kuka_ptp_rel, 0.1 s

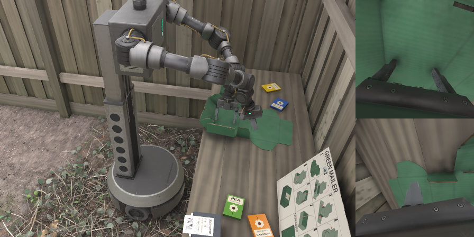R joints 86 7 -125 69 -48 -14 71, 667 -130 890, 40 -5 -92, -91 9 -40, 0. L joints 68 4 -101 67 -57 -7 54, 510 -13 817, -2 -26 -97, 100 -10 0, 92. Torso joints 840. Base. Camera 503 -1369 1948, -15 75 -65, 98 20 1

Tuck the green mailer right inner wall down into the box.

R: PTP_REL {A1 -0.43, A2 0.00, A3 -0.01, A4 -0.19, A5 0.23, A6 -0.27, A7 -0.16}
L: PTP_REL {A1 -0.01, A2 0.03, A3 0.00, A4 0.06, A5 0.01, A6 -0.04, A7 0.02}
L: GRIP(92.1)
